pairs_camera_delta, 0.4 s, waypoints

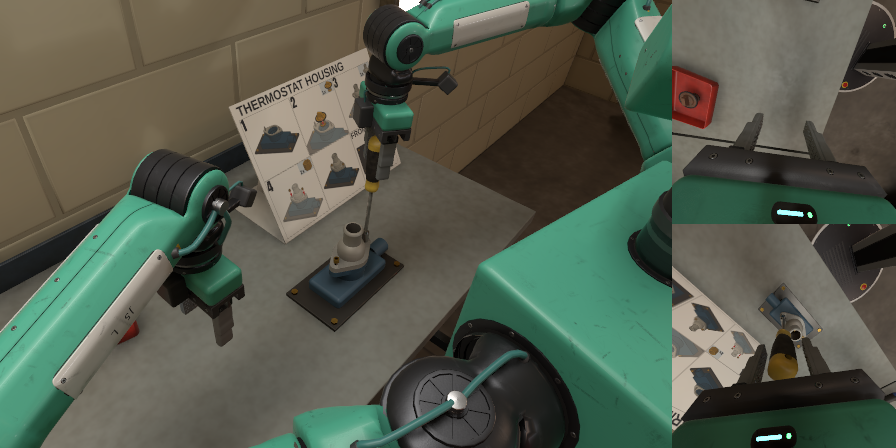R 67 -104 817, -7 74 67, 29 66 -69, 52. L -166 121 622, -7 73 68, 76 48 -44, 60. Base. Camera 738, 6 -74 -67

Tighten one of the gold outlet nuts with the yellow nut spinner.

R: position x=+0 y=+0 z=+0 rotation rx=+3.5 ry=-38.5 rz=-35.1 | L: position x=+0 y=+0 z=+0
